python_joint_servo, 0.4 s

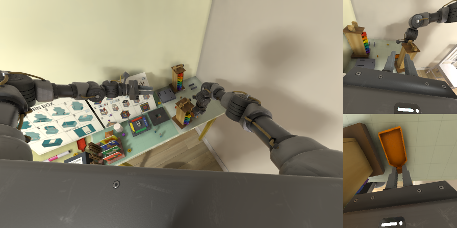R joints 60 6 -82 32 -66 -19 69, 595 -172 38, 1 0 -100, 66 -75 1, 14. L joints 80 46 -120 92 15 25 -107, 584 146 308, 27 -92 -28, -96 -28 1, 25. Torso joints 917. Base. Camera 119 4 799, 53 3 -85, 5 -100 0
right.servo_j([1.052, 0.105, -1.425, 0.561, -1.152, -0.336, 1.198])
right.gripper.move(0.014)
left.servo_j([1.397, 0.809, -2.098, 1.614, 0.264, 0.429, -1.869])
left.gripper.move(0.025)
torso.move(0.917)
base.move(0.000, 0.000, 0.000)

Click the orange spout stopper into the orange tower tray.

right.servo_j([1.053, 0.082, -1.431, 0.503, -1.145, -0.314, 1.167])
right.gripper.move(0.000)
base.move(0.000, 0.000, -0.001)
